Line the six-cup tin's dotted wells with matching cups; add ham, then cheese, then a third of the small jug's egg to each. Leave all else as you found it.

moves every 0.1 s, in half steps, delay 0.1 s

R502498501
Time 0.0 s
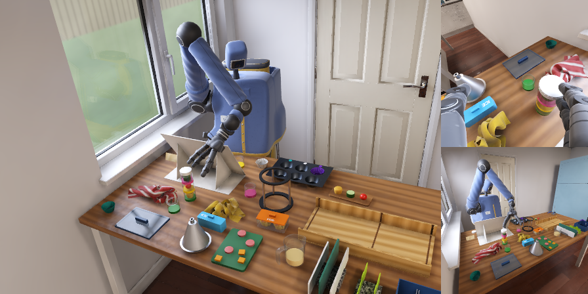C528 R453726632433562459463519591152t500408677i515590678m485590678e457589711

R502496501
R502490501e499494496
R503480503e501486496
R503472503e499478496
R504468501e499472496
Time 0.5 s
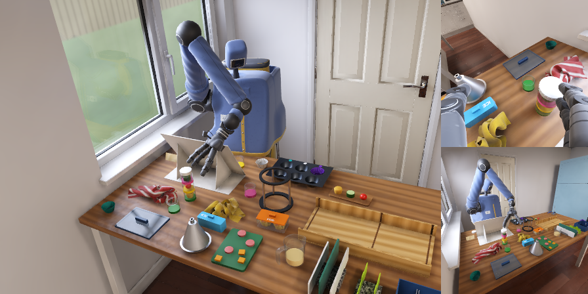C528 R453724632433562459463519591152t500408677i515590678m485590678e457587711

R502460501e499464496
R502452501e497460497
R502446501e495456503
R501448503e496458501
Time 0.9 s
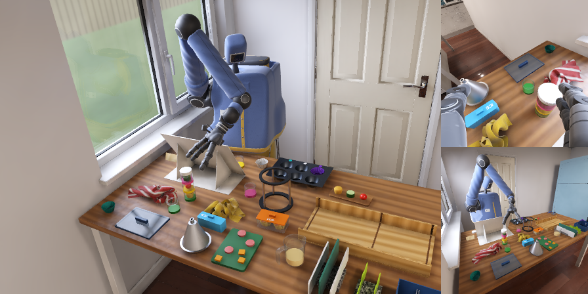C528 R453715632433562459463519591152t500408677i515590678m485590678e457578711

R503452503e497460497
R504458501e499462496
R502458501e499462496
R502456501e499462496
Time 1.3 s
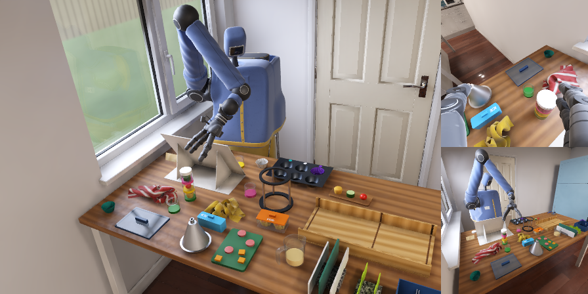C528 R453704632433562459463519591152t500408677i515590678m485590678e457566712

R504458501e499462496
R503458503e499464496
R501458503e499464496
R502460501e500464494
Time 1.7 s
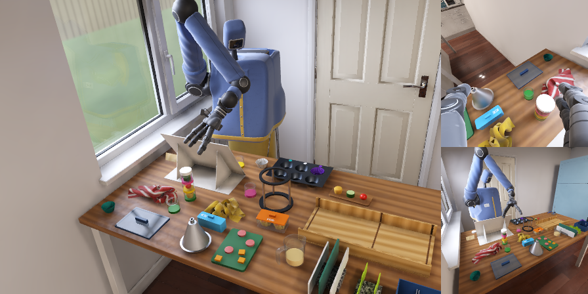C528 R453696632433562459463519591152t500408677i515590678m485590678e457560712

R504458501e499462496
R504456501e499462496
R503456503e499462497
R502456501e499462497
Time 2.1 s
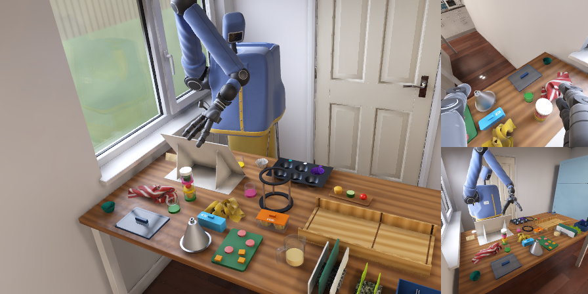C528 R453686632433562459463519591152t500408677i515590678m485590678e457548712

R502458501e499464496
R504458501e497464495
R503458503e499464496
R503458503e499462496
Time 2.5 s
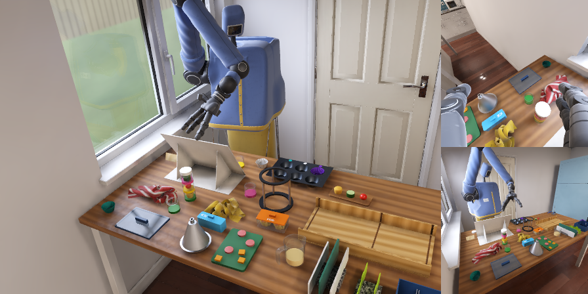C528 R453678632433562459463519591152t500408677i515590678m485590678e457542712

R504456501e499462496
R502456501e499462496
R502458501e499462496
R503458503e497462495
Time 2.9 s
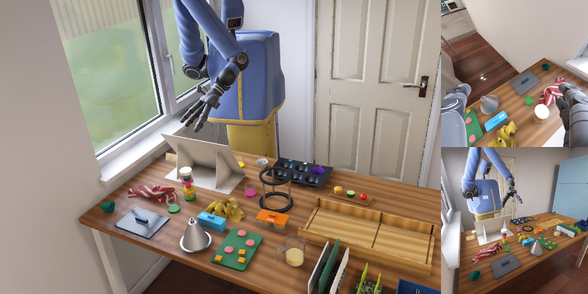C528 R452668632433562459463519591152t500408677i515590678m485590678e457530712

R503458503e497462495
R504458501e500462494
R504456501e499462496
R504456501e499462496
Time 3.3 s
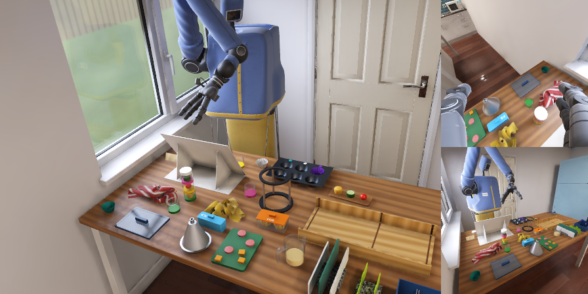C528 R452660632433562459463519591152t500408677i515590678m485590678e457523712

R501460503e500464494
R501466503e501466490
R504472501e502472488
R504480501e500482492
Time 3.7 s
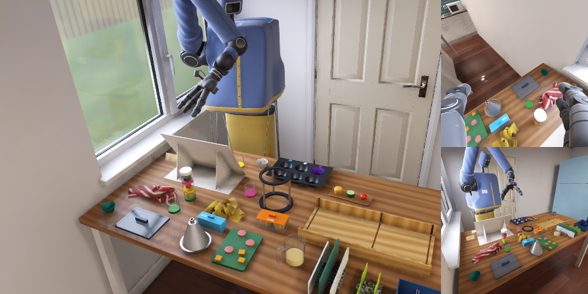C528 R452652632433562459463519591152t500408677i515590678m485590678e457515711

R504488501e499494496
hold
hold
hold
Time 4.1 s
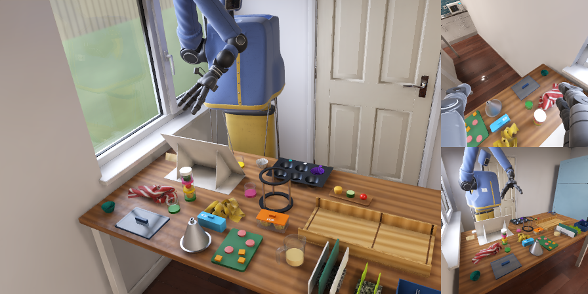C528 R453649632433562459463519591152t500408677i515590678m485590678e458512711

B497501501
B489505505
B478510509
B468515514
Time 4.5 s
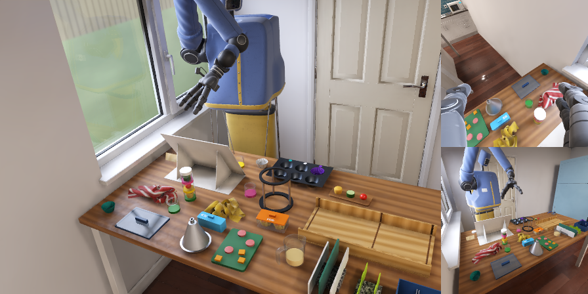C528 R457650634434563459462519590152t500408677i515590678m485590678e463512714

B458519518
B451522521
B445524523
B443525524
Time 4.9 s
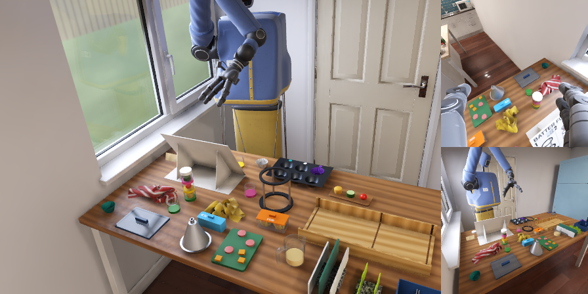C528 R485649649436562454456519588152t500408677i515590678m485590678e484512727

B442525525
B446524523
B450522521
B458519518
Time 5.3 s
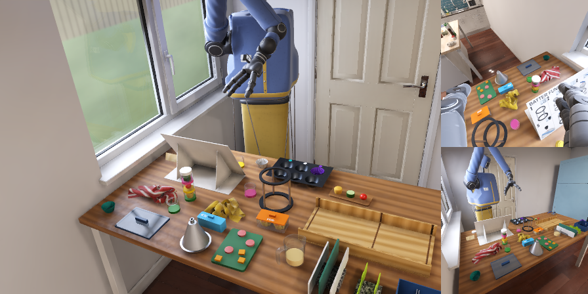C528 R510649664439562450451519585152t500408677i515590678m485590678e501512740

B467515515
B477511510
B489505504
hold
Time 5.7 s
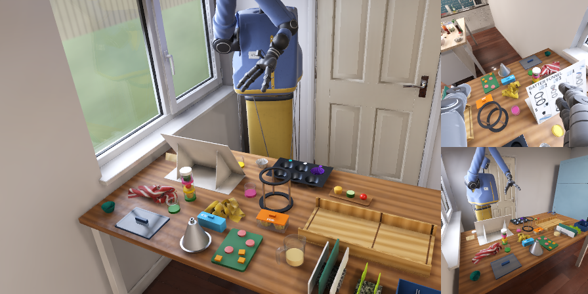C528 R526649674441562448447519583152t500408677i515590678m485590678e516512751

hold
hold
hold
hold
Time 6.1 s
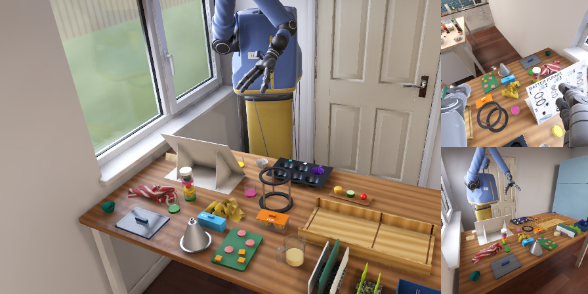C528 R524650673441562448447519583152t500408677i515590678m485590678e515512751

hold
hold
hold
hold
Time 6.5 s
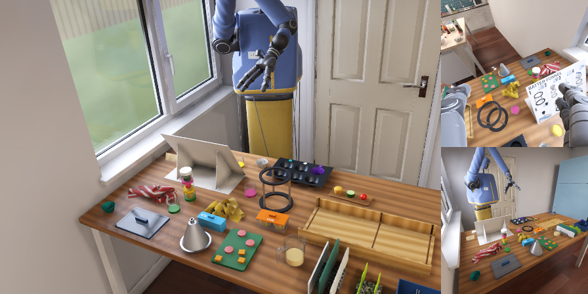C528 R524649674441562448447519583152t500408677i515590678m485590678e515512751

R492502498t500501500i500499500m500499500
R482508492t500510500i500490500m500490500
R467516484503502499500t500512500i500488500m500488500
R453522475505502497500t500511499i500489499m500489499
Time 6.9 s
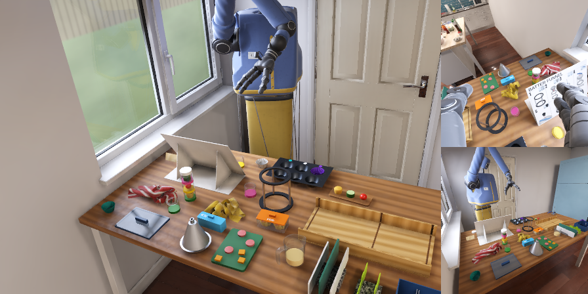C528 R521651672441562448448519583146t500415677i515583679m485583679e514513750

R435530465505502497500t500508499i500490499m500490499
R421538458505502497500t500507500i500489500m500489500e441526461
R407544454505502497500t500506500i500488500m500488500e431530460
R402546452505502497500t500506500i500488500m500488500e419536458
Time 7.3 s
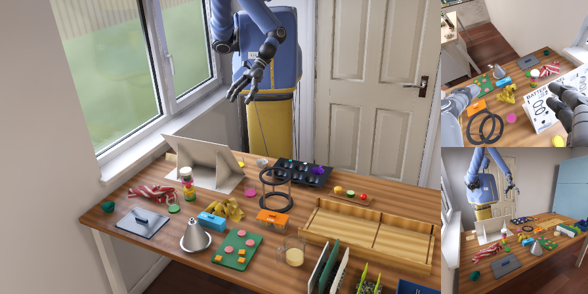C528 R502660662442566453450516585118t500427677i515568678m485568678e498518741

R399548456505504497500t500507500i500488500m500488500e414540459
R396550457508504496500t500508500i500495500m500495500e413540462
R396548457508502496500t500509500i500495500m500495500e414542467
R396548459505502497500t500509500e413544471
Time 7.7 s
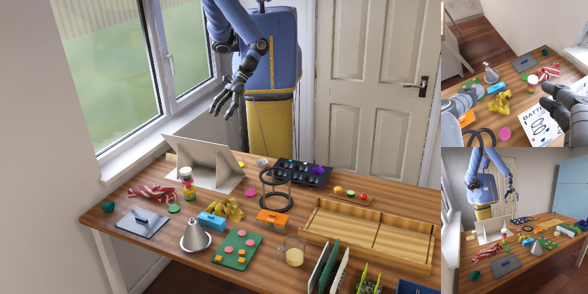C528 R479672651442570459453512587099t500436677i515558678m485558678e480526733

R395550461505504497500t500499500e398556470
R393550460506504495500t500505500i500492500m500492500e377568472
R390550462506502495500t500503500i500499500m500499500e371576476
R392548462505502497500t500506500i500497500m500497500e378580483
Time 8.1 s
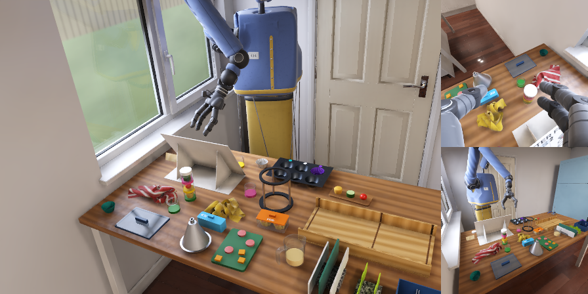C528 R454684643443574464456509589088t500441677i515552678m485552678e455540728

R395548467505502497500t500502500i500503500m500503500e388580488
R394548471505504497500i500503500m500503500e397578495
R393548475505504497500e403576501
R391548480505502497500e408576507
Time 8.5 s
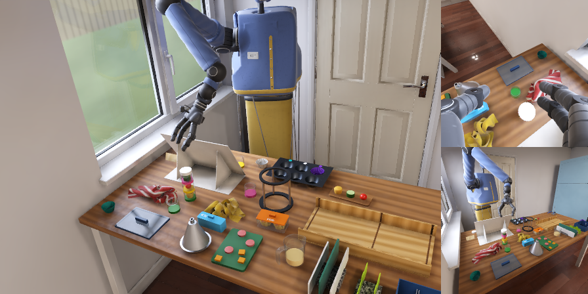C528 R430697636444577470459505591089t500443677i515555678m485555678e433556727

R391548487505502497500e415570511
R392548491505502497500e411580516
R394546492505502497500e392608525
R391548493506504495500e382630534
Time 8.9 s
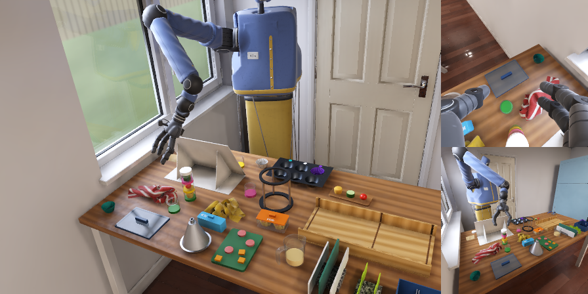C528 R405708633445580475460501592089t500443677i515555678m485555678e412573731

R384550495506504495500e389638541
R384550497505502497500e416622534
R387548498504502499500e439606529
R392546498503504499500e458588520
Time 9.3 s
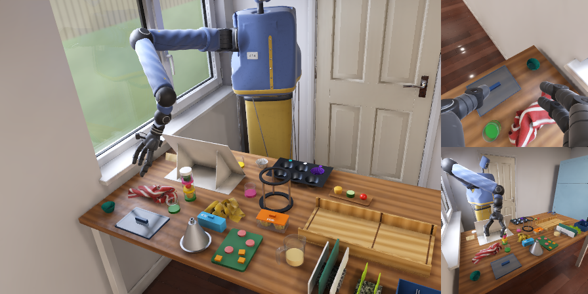C528 R382719632447583481463498593089t500443677i515555678m485555678e396593738

R391548501503504497500e473568513
R391546501505502497500e477572512
R394548504505502497500
R397552508503502497500
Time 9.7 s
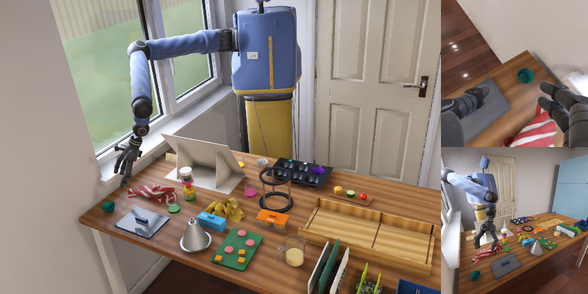C528 R353732634449585488466493594089t500443677i515555678m485555678e388613743

R413550504503502499500
R432546504e504562489
R451538502500500500500e503562490
R465532504501500498500
